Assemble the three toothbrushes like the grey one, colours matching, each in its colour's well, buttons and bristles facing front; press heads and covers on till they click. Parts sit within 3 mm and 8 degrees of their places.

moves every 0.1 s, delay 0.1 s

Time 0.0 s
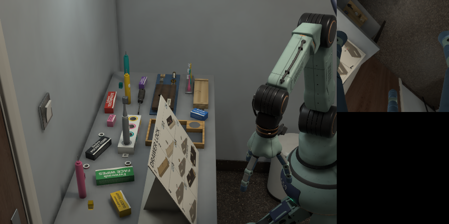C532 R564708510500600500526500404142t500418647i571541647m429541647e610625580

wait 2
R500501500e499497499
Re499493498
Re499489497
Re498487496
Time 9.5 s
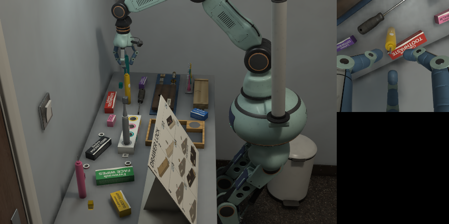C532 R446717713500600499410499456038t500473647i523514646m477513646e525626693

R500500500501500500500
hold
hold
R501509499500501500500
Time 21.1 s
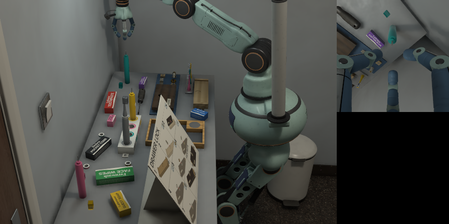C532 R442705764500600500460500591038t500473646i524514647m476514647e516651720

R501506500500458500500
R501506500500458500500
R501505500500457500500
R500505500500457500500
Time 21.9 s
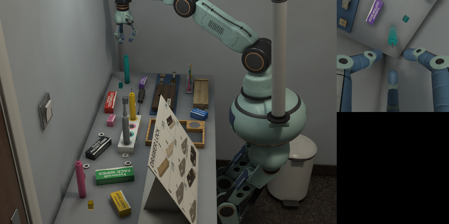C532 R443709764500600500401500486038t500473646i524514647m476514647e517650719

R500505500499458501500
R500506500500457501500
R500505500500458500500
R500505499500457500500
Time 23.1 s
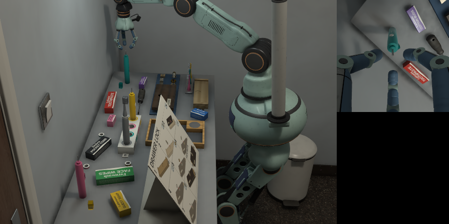C532 R443718764500600500537500407038t500473646i524514647m476514647e516650719

R500522500500481500500
R500532500
R500533500
R500526500
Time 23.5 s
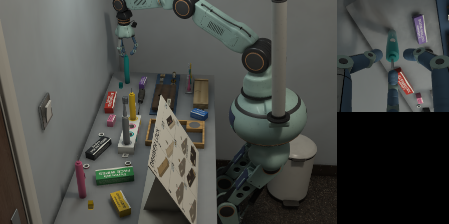C532 R443730764500600500552500415038t500473646i524514647m476514647e515652719

R501519500
R501514500
R500507500
hold
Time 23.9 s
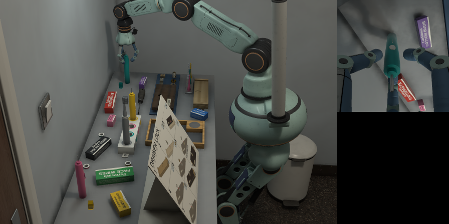C532 R443736764500600500552500415038t500473646i524514647m476514647e515654720

hold
hold
Rt500504501i496498500m505497500
hold
Rt500505500i496498500m505497499
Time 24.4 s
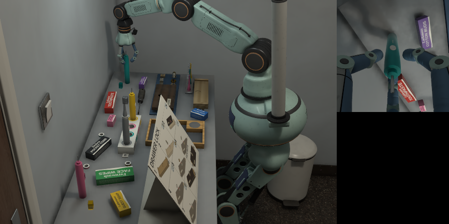C532 R443736764500600500552500415032t500476647i521512647m479512647e515654720

Rt500506500i496497500m505497500
Rt500506500i496497500m505497500
Rt500505500i496497500m504497500
Rt500501500i495498500m500499500
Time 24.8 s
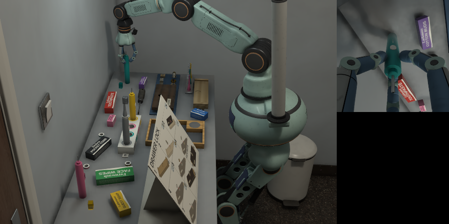C532 R443736764500600500552500415022t500481647i517509647m484510647e515654720

Rt500508496i491495496m510494495
Rt500524487i473485481m529483480
Rt500531480i466480471m537479469
R500494499m535479470
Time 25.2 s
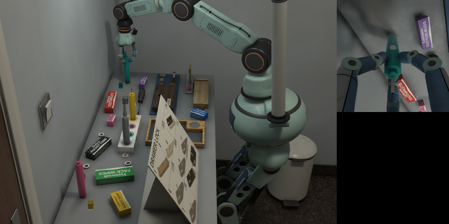C532 R443736764500600500552500415018t500484646i515508646m486510646e515654720

R501484498500501500500t500529482i467481473
R505477490500503500500t500528482m534478471
R510476476500505500500
R511477460500508500500t500532478i464479467m537476465
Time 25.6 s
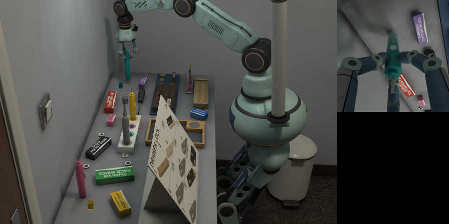C532 R446726757500600500547500412017t500484646i515508646m486510646e518645716

R508483446500511500500t500535475i461477461m540474459
R502488438500513500500t500537471i458476456m542473453
R496491437500514499500
R492493436499515499500
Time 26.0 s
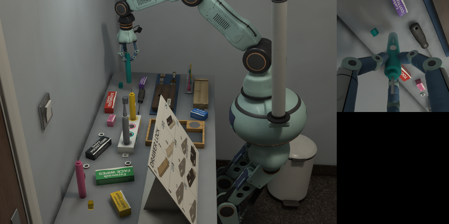C532 R446721730500600501528501404017t500484645i514509645m486510646e522631702

R490494438499515500500t500537472m542472453
R489493437499515500500
R490493437500516500500
R491493437500516500500
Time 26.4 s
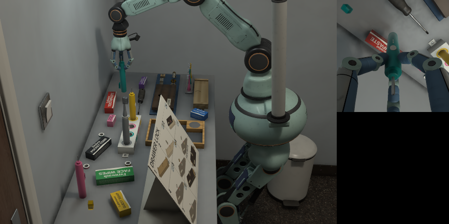C532 R442719705500600501508501400017t500485645i514509645m486510646e522628690

R493492437499516500500
R495493436499516500500
R499494437499516500500
R505495437500516500500
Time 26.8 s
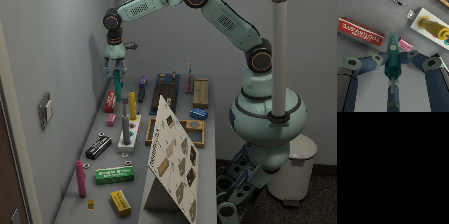C532 R440716674499600500481500402017t500485645i514509645m486510646e522627678

R511496438500515500500
R517497439499514500500
R522498440499514499500
R524501447499512499500
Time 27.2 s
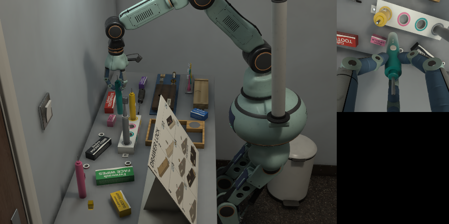C532 R448715647500600500460500408017t500485645i514509645m486510646e527624667

R523505456499509500500
R519510468500507500500
R511515482500504500500
R504513493499502500500
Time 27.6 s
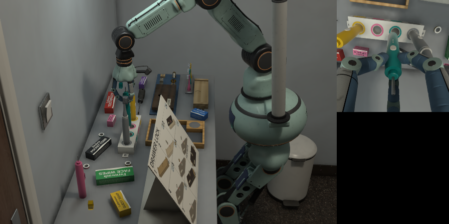C532 R455720635500600500452500412017t500485645i514509645m486510646e530622662

R501506499
hold
hold
Rm541471453
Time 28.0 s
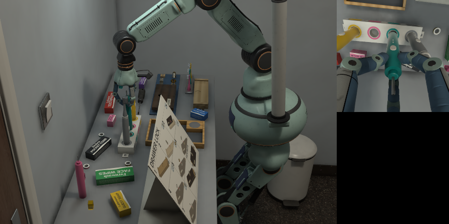C532 R455721635500600500452500412017t500485645i514509645m486510646e529622661

R500502500500501500500
R499507500500504501500
R499511500500505501500
R499512500500503501500
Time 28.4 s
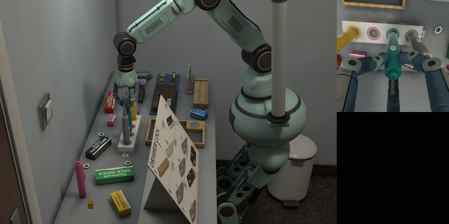C532 R455724635499600500448499415017t500484645i514509645m486510646e529623661

R500511500500502500500
R500509500
R500510500
R500513500
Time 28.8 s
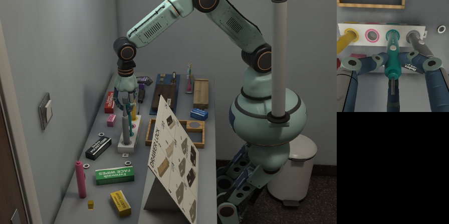C532 R455729635499600500446499416017t500484645i514509645m486510646e527625661

R500513500
R500511500
R500508500
R501506500
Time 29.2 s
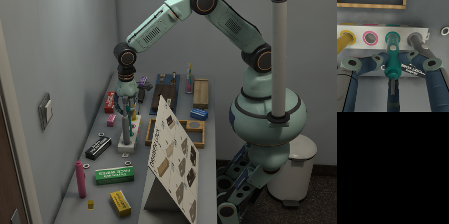C532 R455734635499600500446499416017t500484645i514509645m486510646e525627660

hold
R500501500
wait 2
Rt500529481i466480470m535475467
Rt500511495i486492493m514490492
Rt500499500i501500500m499500500
Rt500497500i502502500m498502500
Rt500496500i504502500m496502500
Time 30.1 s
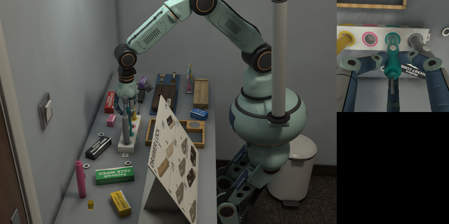C532 R455734635499600500446499416021t500482646i516509646m484511647e525627660

Rt500491500i507504500m492504500
Ri507504500m493503500
Rt500495500m496501500
R500498500
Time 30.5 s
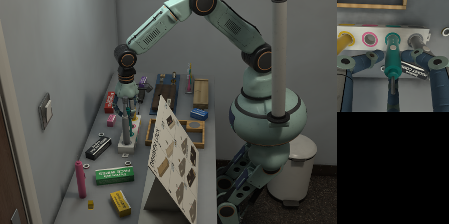C532 R455735635499600500446499416038t500473646i523513646m477514647e525627660

R500489500i500500501
R500476500
R500461500
R499448500
